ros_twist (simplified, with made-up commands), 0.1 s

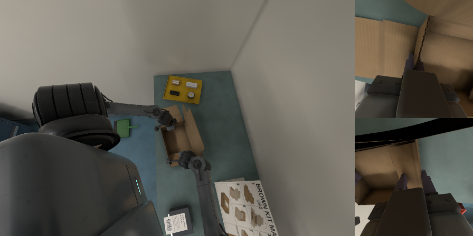R 250 107 871, 2 9 -100, -13 -99 -10, 41. L 284 342 822, 24 -3 -97, -12 -99 0, 7. Base. Head 66 69. Camera 183 52 1778, 15 33 -93, 91 -41 0

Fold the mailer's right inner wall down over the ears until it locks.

right_twist: {linear: {x: -0.005, y: 0.001, z: -0.106}, angular: {x: 0.00, y: 0.00, z: 0.00}}
right_gripper: {position: 0.040}
left_twist: {linear: {x: 0.000, y: 0.000, z: 0.000}, angular: {x: 0.00, y: 0.00, z: 0.00}}
left_gripper: {position: 0.000}
cmd_vel: {linear: {x: 0.000, y: 0.000}, angular: {z: 0.00}}
head: {pan: 0.00, tilt: 0.00}
